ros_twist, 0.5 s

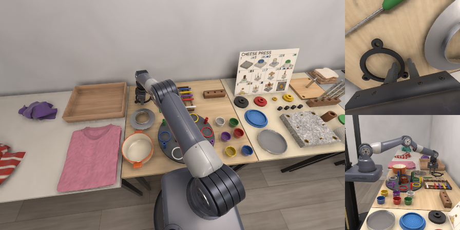R 688 279 16, 2 17 -99, -99 11 0, 28. Base. Head -7 54. Camera 14 146 764, 58 -7 -81, -12 -99 0

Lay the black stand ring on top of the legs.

twist: {linear: {x: -0.001, y: 0.000, z: -0.001}, angular: {x: 0.00, y: 0.00, z: 0.00}}
gripper: {position: 0.000}
cmd_vel: {linear: {x: 0.000, y: 0.000}, angular: {z: 0.000}}
head: {pan: 0.00, tilt: 0.00}
